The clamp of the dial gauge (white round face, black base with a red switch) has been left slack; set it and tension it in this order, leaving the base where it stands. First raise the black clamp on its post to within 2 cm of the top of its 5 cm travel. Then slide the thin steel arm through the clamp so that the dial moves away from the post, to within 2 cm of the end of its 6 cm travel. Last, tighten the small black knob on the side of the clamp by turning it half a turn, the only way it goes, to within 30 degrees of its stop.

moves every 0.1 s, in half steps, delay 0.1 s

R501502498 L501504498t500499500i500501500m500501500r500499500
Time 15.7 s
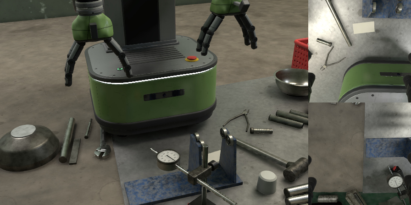C526 R464574441500600500597500525126t518426647i518574647m482574647r482426647e450538511 L550570475500600500403500475126t518574647i518426647m482426647r482574647e544530547

R488502494 L493506492498496499500t500494500i500506500m500506500r500494500
R468504475e497486494 L483510471496492498500t500488500i500512500m500512500r500488500
R450506461e495472488 L473512452496486495500t500489500i500511500m500511500r500489500e501524471
R436504454e491468482 L463516440494480495500t500491500i500511500m500511500r500489500e499528459
R428504452e489474474 L455522430491476495500t500494500i500511500m500511500r500489500e494524454
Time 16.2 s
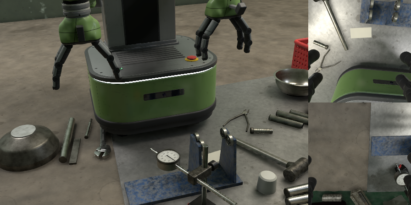C526 R452574433501600500597499525126t518426647i518574647m482574647r482426647e449534507 L543573465504600496407502463102t518559647i518441647m482441647r482559647e544534540

R426502451 L447524423489474494500t500495500i500511500m500511500r500489500
R433502456 L445528420488472494500t500495500i500511500m500511500r500489500
R444502464 L445530420488472494500t500493500i500511500m500511500r500489500
R464502474 L445532420488472494500t500492500i500511500m500511500r500489500
L445534420488472494500t500492500i500504500m500504500r500496500
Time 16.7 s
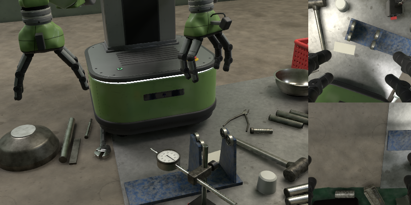C526 R438574425501600500597499525126t518426647i518574647m482574647r482426647e446531497 L529579446512599490418504442077t518550647i518457647m482457647r482543647e539540522

R497502496 L445538420488472494500t500491500i500505500m500505500r500495500
L446538421486474493500t500491500
L446540422486474493500t500499500i500508499m500508499r500492499
L446542422488474494500t500487498i500524495m500524495r500476495
L450542427487474495500t500496499i500504499m500504499r500496499
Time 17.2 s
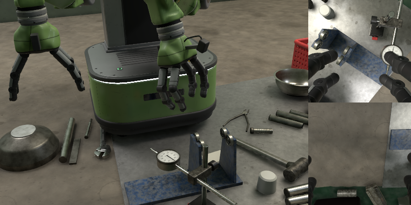C526 R437574424500600500597500525126t518426647i518574647m482574647r482426647e446531497 L515589424523596486436504423054t518539647i518469646m482469646r482531646e528538503

L454540431488478496500t500499500i500493501m500493501r500507501
L462536442490482497500
L469530455492486498500i500492501m500492501r500508501
L481522472494492499500t500501500
hold
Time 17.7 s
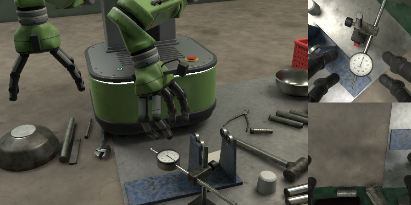C526 R437574424500600500597500525126t518426647i518574647m482574647r482426647e446531497 L506596411530594484449501414060t518538647i518462647m482462647r482538647e519531490

L500506496
hold
hold
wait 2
R502504496 L500508496
R502506496
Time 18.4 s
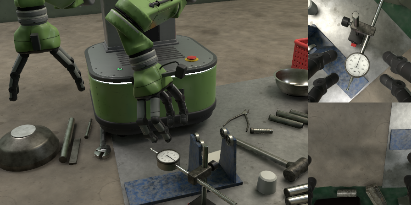C526 R438574424500600500597500525126t518426647i518574647m482574647r482426647e446531497 L506596411529594483449500414061t518538647i518462647m482462647r482538647e519531490

L502506496500498500500
hold
hold
L495518504
L492534512
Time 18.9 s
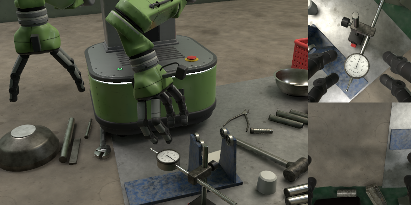C526 R438574424500600500597500525126t518426647i518574647m482574647r482426647e446531497 L505598411530594483450500413061t518538647i518462647m482462647r482538647e519532490

L493548510
L495556504
L497560501
L498560499
L497556496
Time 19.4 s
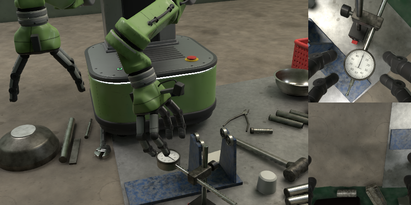C526 R438574424500600500597500525126t518426647i518574647m482574647r482426647e446531497 L505610413530594483450500413061t518538647i518462647m482462647r482538647e518532489

L498548495
L498540495499502502500
L498532495
L497520494
hold
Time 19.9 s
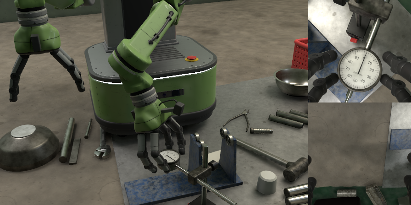C526 R438574424500600500597500525126t518426647i518574647m482574647r482426647e446531497 L504620413529594483449500414061t518538647i518462647m482462647r482538647e516529485

hold
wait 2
Lt500497500i500503500m500503500r500497500
Lt500495500i500505500m500505500r500495500
Lt500495500i500505500m500505500r500495500
Lt500495500i500505500m500505500r500495500
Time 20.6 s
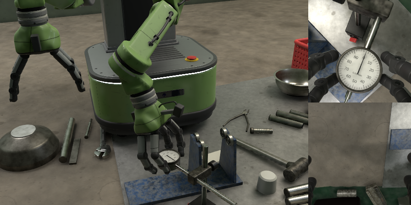C526 R438574424500600500597500525126t518426647i518574647m482574647r482426647e446531497 L504620413529594482449500414053t518534647i518465647m482465647r482535647e516529486

Lt500495500i500505500m500505500r500495500
Lt500495500i500505500m500505500r500495500
Lt500495500i500505500m500505500r500495500
Lt500500499i500500499m500505500r500495500
Lt500499500i500501500m500501500r500499500
Lt500489497i500515496m500514496r500486496
Lt500479494i500529491m500527491r500473491
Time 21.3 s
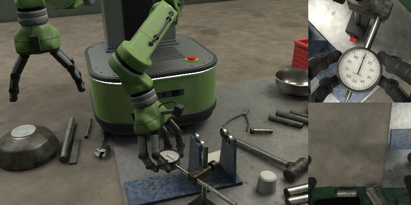C526 R438574424500600500597500525126t518426647i518574647m482574647r482426647e446531497 L504620413529594482449500414041t519528646i518471646m482472646r482527646e516529486

Lt500473490i500538485m500537485r500464485
L498504495
L500498496i500536485m500535485
L500490496
L499474497
L499462497
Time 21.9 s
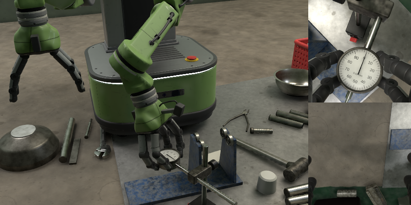C526 R438574424500600500597500525126t518426647i518574647m482574647r482426647e446531497 L504618413529594483449500414040t519528646i518472646m482473646r482527646e517532488

L499458497
L499460497
L498468499501498498500
L496476500
L488486510
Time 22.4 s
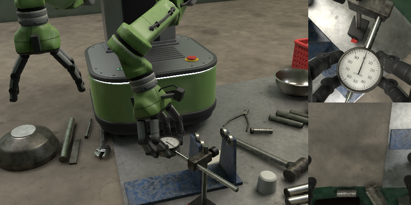C526 R438574424500600500597500525126t518426647i518574647m482574647r482426647e446531497 L504609413529594483449500414040t519528646i518472646m482473646r482527646e518533490

L481494519
L475498527
L470498532
L469498534
L473498531
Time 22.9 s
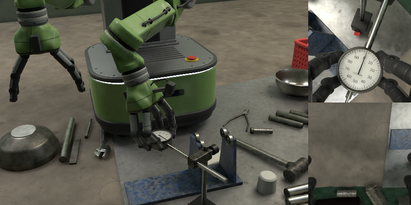C526 R438574424500600500597500525126t518426647i518574647m482574647r482426647e446531497 L499608420529594483449500414040t519528646i518472646m482473646r482527646e517537496

L479500523
L485500515
L491500509
hold
hold
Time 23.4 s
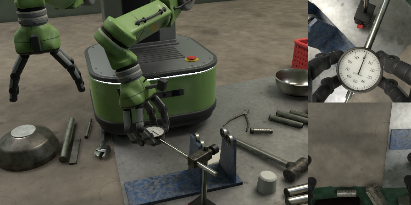C526 R438574424500600500597500525126t518426647i518574647m482574647r482426647e446531497 L496608423529594483449500414040t519528646i518472646m482473646r482527646e517538498

hold
Lt499487496i500519494m500518494r500481494
L497498501t500501500i500501500m500501500r500499500
Li500499500m500499500r500501500
L496498500t500501500i500499500m500499500r500501500
Lt500501500i500499500m500498500r500501500
Lt500501500i500498500m500498500r500502500
Lt500505500i500494500m500493500r500506500
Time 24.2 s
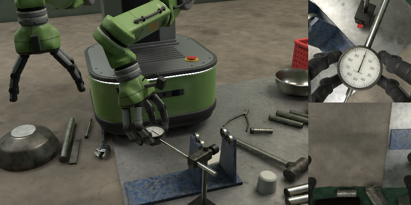C526 R438574424500600500597500525126t518426647i518574647m482574647r482426647e446531497 L495608424529594483450500414048t519532647i518468647m482471647r482530647e516538498

Lt499506500i500494500r500506500
Lt499504500i500497500
Lt499501500
Lt500499500
L501500498
L501492498
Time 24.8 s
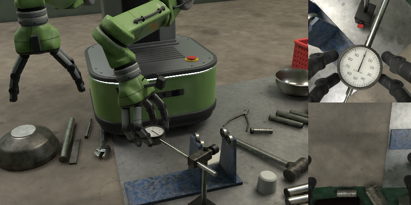C526 R438574424500600500597500525126t518426647i518574647m482574647r482426647e446531497 L495607424529594483450500414057t518537647i518463647m482465646r482535647e516538498

L501480498
L504472497501494503500
L510468494502484505500
L519470490503474508500
L528476485505468512500
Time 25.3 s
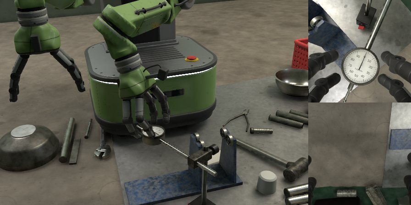C526 R438574424500600500597500525126t518426647i518574647m482574647r482426647e446531497 L498599423528595487459499409057t519536647i518463647m482464646r482535647e518536497

L535482484505466512500
L540486483505466512500
L547490479505464512500
L549494478505464512500
L554500478505466512500
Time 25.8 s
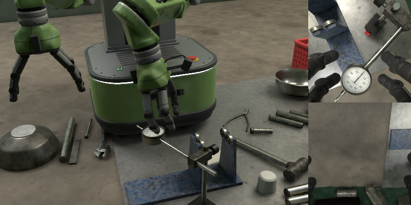C526 R438574424500600500597500525126t518426647i518574647m482574647r482426647e446531497 L507595419520598498488500401057t519536647i518463647m482464646r482535647e524532490

L556500475503466511500
L556504475503466511500
L555506477504466513500
L555508477504466513500
L552510477503466511500
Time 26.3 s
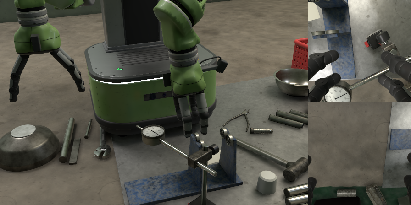C526 R438574424500600500597500525126t518426647i518574647m482574647r482426647e446531497 L522595414508599506520505402057t519536647i518463647m482464646r482535647e533529483

L547514479503466511500
L544518480503466511500
L537518481503466513500
L531520484503466513500
L523522487503468511500
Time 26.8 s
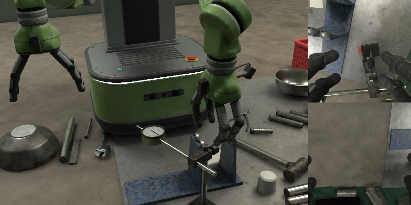C526 R438574424500600500597500525126t518426647i518574647m482574647r482426647e446531497 L533598409494599510549512414057t519536647i518463647m482464646r482535647e541525477

L514522489503472511500
L507516490501482507500
L504510493501492503500
hold
hold
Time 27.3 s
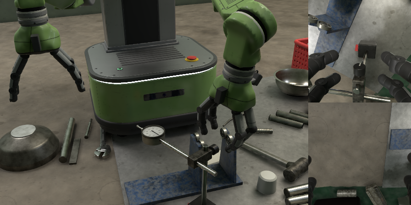C526 R438574424500600500597500525126t518426647i518574647m482574647r482426647e446531497 L535601409486598511563517424057t519536647i518463647m482464646r482535647e544523475

hold
L498520495t500495500i500505500m500505500r500495500
L496534495
L495538497499500502500t500495500i500505500m500505500r500495500
L495534497t500494500i500505500m500505500r500495500
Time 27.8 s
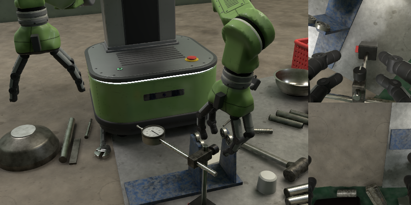C526 R438574424500600500597500525126t518426647i518574647m482574647r482426647e446531497 L534605409486598511562517424048t519531647i518468647m482469647r482531647e544522474

L497530496t500499500i500502500m500501500r500499500
L498524495t500491498i500513497m500513497r500487497
L499516493t500499500i500503500m500502500r500498500
Lt500493498i500509498m500509498r500491498
L500508491t500502500i500497501m500496501r500504501
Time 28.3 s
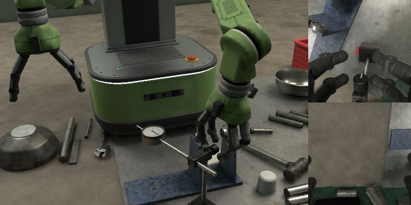C526 R438574424500600500597500525126t518426647i518574647m482574647r482426647e446531497 L534609410486598511562517424030t519523646i518477646m482478645r482522645e544521474

Lt500502501
hold
Lt500492501i500509501m500509501r500491501
Lt500486500i500509501m500516495r500484495
Li500510500m500516495r500484495
Li500507500m500516494r500484494
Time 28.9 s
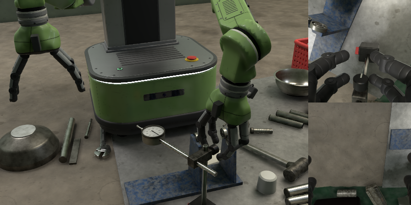C526 R438574424500600500597500525126t518426647i518574647m482574647r482426647e446531497 L534609410486598511563517424016t519514647i518483647m482485644r482518645e544521473

Lm500515493r500484494
Lm500515493
Li500501499r500484493
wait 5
L501504489
hold
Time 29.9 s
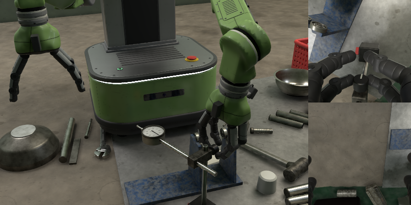C526 R438574424500600500597500525126t518426647i518574647m482574647r482426647e446531497 L534609410486598511563517424009t519513647i518487646m482486644r482517645e544521473

hold
L500502496488500489500
L499502497475500478500
L497500501470500475500
L498502499470500475500
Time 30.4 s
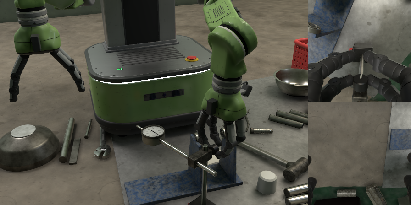C526 R438574424500600500597500525126t518426647i518574647m482574647r482426647e446531497 L534609410501600494563495423009t519513647i518487646m482486643r482517645e540536486

L498500499470500475500
L497500501468500475500
L497500501468500475500
L497500501468500475500
L497502501470500475500
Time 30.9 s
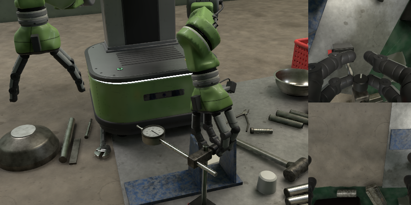C526 R438574424500600500597500525126t518426647i518574647m482574647r482426647e446531497 L534609409524591466558459429009t519513647i518487646m482486643r482517645e536547503

L497502501469500477500
L497502501467500476500
L497502501468500475500
L497502501469500473500
L497502501468502475500
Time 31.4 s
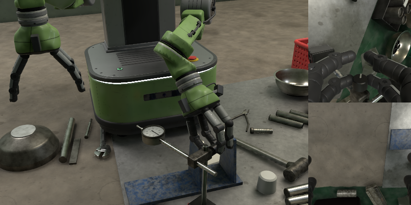C526 R438574424500600500597500525126t518426647i518574647m482574647r482426647e446531497 L534609409541573446546432443009t519513647i518487646m482485644r482516645e533553514

L496504503468502475500
L496504503468500475500
L496504503468500475500
L496506503468502475500
L496506503468502475500
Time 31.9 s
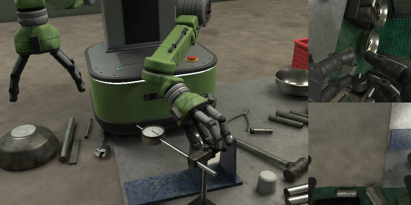C526 R438574424500600500597500525126t518426647i518574647m482574647r482426647e446531497 L535609409555543429527410466009t519513647i518487646m482484644r482516645e531555518

L496506503470500475500
L497508501470500475500
L496510500472502476500
L496508500482502486500
hold
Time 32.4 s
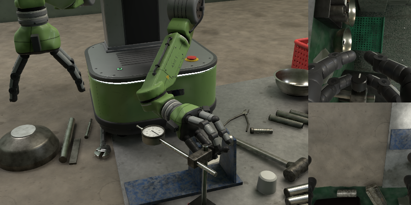C526 R438574424500600500597500525126t518426647i518574647m482574647r482426647e446531497 L535609409560513421508401490009t519513647i518487646m482484644r482515645e524550507

L496506500498500499500
hold
hold
L497506501504500502500m500513495r500489495
L499504502508500506500m500505499r500496499
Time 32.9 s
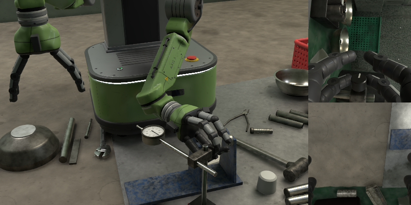C526 R438574424500600500597500525126t518426647i518574647m482574647r482426647e446531497 L535609409560513421508401489009t519513647i518487646m482484644r482515645e524550507

L500502500516500513500t500501500m500499500r500501500
L500502500524500519500t500502500i500498500r500502500
L500502500528500524500t500503500i500497500m500499499r500502500
L503502499529500526500t500503500i500496500m500499499r500503500
L501502498529500526500t500507500i500493500m500495500r500506500
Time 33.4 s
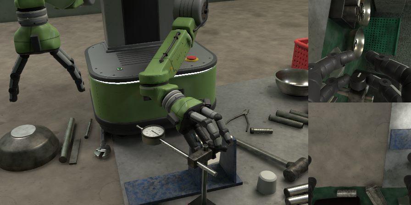C526 R438574424500600500597500525126t518426647i518574647m482574647r482426647e446531497 L534608409555543428528410467016t519516647i518484646m482479645r482518645e531555518

L501502498530500525500t500508500i500492500m500491501r500507501
L504504497530500525500r500505501
L504504497530500525500m500497501r500502501
L502502496530500525500m500501501
L502500496530500525500m500503501
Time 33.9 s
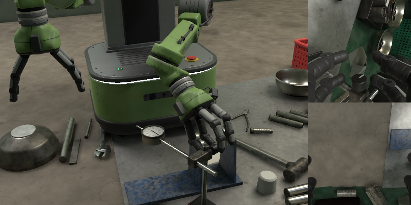C526 R438574424500600500597500525126t518426647i518574647m482574647r482426647e446531497 L534609409542572444546430445031t519523647i518477646m482473646r482524646e533554516

L502500496530500525500m500504500
L502502496530500525500m500503500
L502502496529500526500
L502502496529500526500
L503502495530500525500
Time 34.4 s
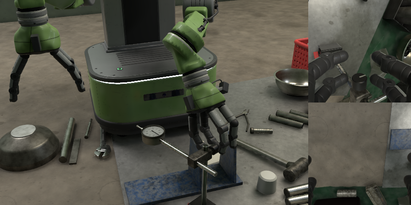C526 R438574424500600500597500525126t518426647i518574647m482574647r482426647e446531497 L534609409523591466558460430031t519523647i518477646m482476646r482523646e536549506

L505502496530500525500
L505502496530500525500
L504502497530500525500
L503504495530500525500
L503504495530500525500
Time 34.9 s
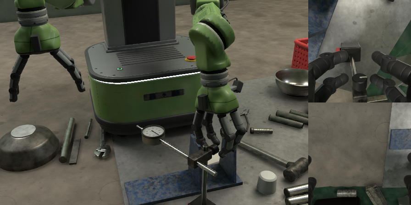C526 R438574424500600500597500525126t518426647i518574647m482574647r482426647e446531497 L534609409503599490563490423031t519523647i518477646m482476646r482523646e539539490

L504504493530500525500
L503506490527500523500
L503506490517500515500
hold
hold
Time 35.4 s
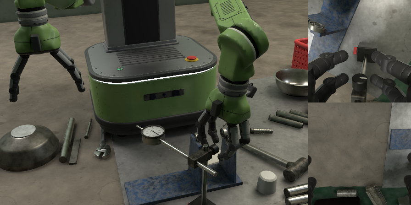C526 R438574424500600500597500525126t518426647i518574647m482574647r482426647e446531497 L534609410487599509563515424031t519523647i518477646m482476646r482523646e543524475

hold
Lt500490500i500509500m500510500r500490500
Lm500516495r500484495
Lt500492500i500509500m500516494r500484494
Lm500516493r500484493
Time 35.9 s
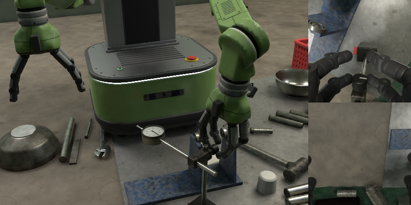C526 R438574424500600500597500525126t518426647i518574647m482574647r482426647e446531497 L534609410487599509563515424013t519514647i518485646m482484645r482516645e543524475

Lm500516493
Lr500484493
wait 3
L499502497488500489500
L498502499476500481500
L497502501470500475500
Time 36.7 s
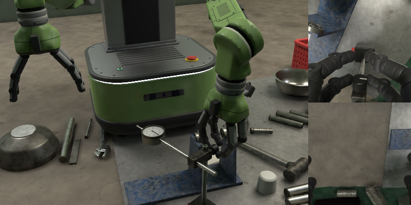C526 R438574424500600500597500525126t518426647i518574647m482574647r482426647e446531497 L534609410495600501564504423010t519513647i518487646m482485644r482516645e541533483

L498502499470500475500
L497500501470500475500
L497502501470500475500
L498502499470500475500
L498502499468502475500
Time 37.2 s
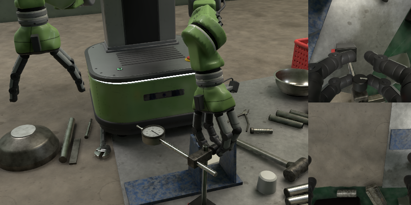C526 R438574424500600500597500525126t518426647i518574647m482574647r482426647e446531497 L534609409518595473560468427010t519513647i518487646m482485644r482516645e536546501

L497502501468502475500
L497502501470500475500
L497502501470500475500
L497504501470500475500
L497504501470500475500
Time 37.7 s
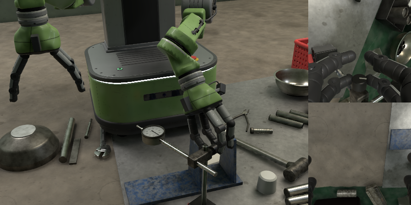C526 R438574424500600500597500525126t518426647i518574647m482574647r482426647e446531497 L534609409538577449549437440010t519513647i518487646m482484645r482516645e534552513

L497504501468500475500
L497504501468500475500
L499504502470500475500
L497506501470502475500
L497506501470502475500
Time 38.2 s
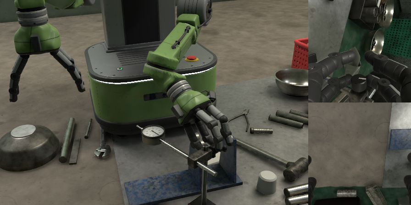C526 R438574424500600500597500525126t518426647i518574647m482574647r482426647e446531497 L535609409553550431531413461010t519513647i518487646m482484645r482515645e532555518

L499506502470500475500
L497508501470500475500
L497508501470500475500
L497508501471500478500
L498508499482500486500
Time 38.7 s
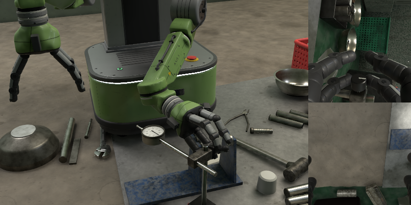C526 R438574424500600500597500525126t518426647i518574647m482574647r482426647e446531497 L535609409560516422510401487010t519513647i518487646m482483645r482515645e525551510

L498506499494500495500
hold
hold
L498504499504500502500m500513495r500489495
L500504500508500506500m500505499r500496499
